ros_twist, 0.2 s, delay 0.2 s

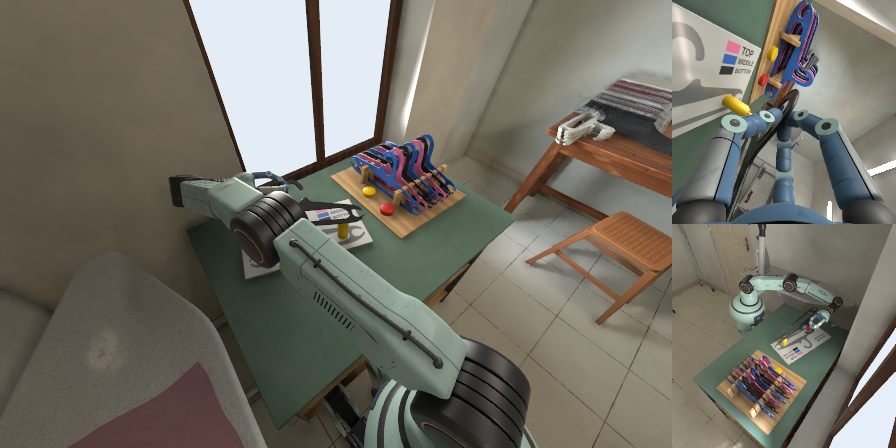R 592 -57 182, -19 -93 -30, -12 -28 95, 1, tips 0 -11 146, 4 5 145, -7 4 145. Base. Camera 40 163 668, 52 -40 -75, -61 -80 0

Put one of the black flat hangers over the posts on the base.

twist: {linear: {x: -0.003, y: -0.002, z: -0.043}, angular: {x: 0.00, y: 0.03, z: -0.06}}
gripper: {position: 0.000}
thumb: {thumb_x: 0.000, thumb_y: 0.000, thumb_z: 0.000}
index: {index_x: 0.000, index_y: 0.000, index_z: 0.000}
middle: {middle_x: 0.000, middle_y: 0.000, middle_z: 0.000}
cmd_vel: {linear: {x: 0.000, y: 0.000}, angular: {z: 0.00}}
